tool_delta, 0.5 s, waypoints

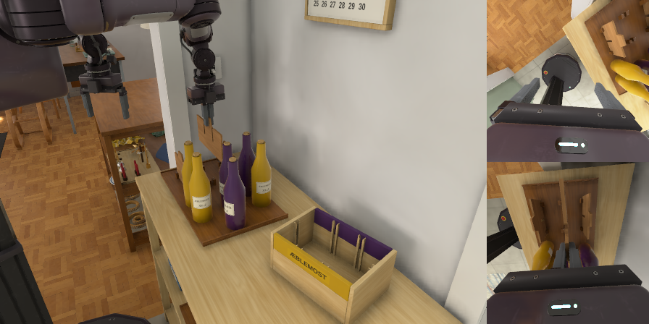R -128 420 1093, 1 100 1, 89 -1 45, 6. L -425 356 1018, 0 100 0, 98 0 -21, 110. Base. Camera 660, -1 47 88, 100 3 0

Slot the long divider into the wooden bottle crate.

R387508379466516496494 L499501500 B500500500
